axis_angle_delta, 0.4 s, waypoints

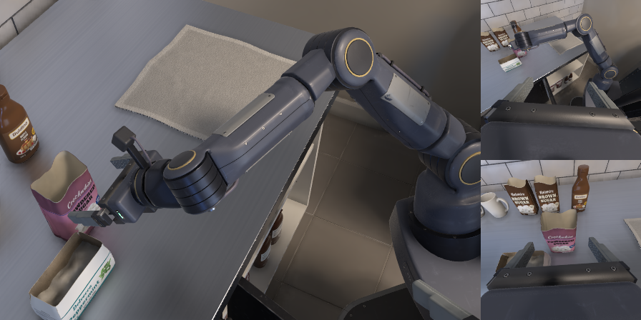R 712 -280 1011, 60 -57 -56, -69 -72 0, 110. L 366 124 1245, 8 -82 -56, -100 -7 -4, 110. Camera 668 280 1732, -21 -59 -78, -94 33 1

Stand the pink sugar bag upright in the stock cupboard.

right position: 4.7 -4.7 -4.7; rotation: -0.32 0.04 -0.95 1.4
left rotation: 0.17 -0.97 0.20 0.1
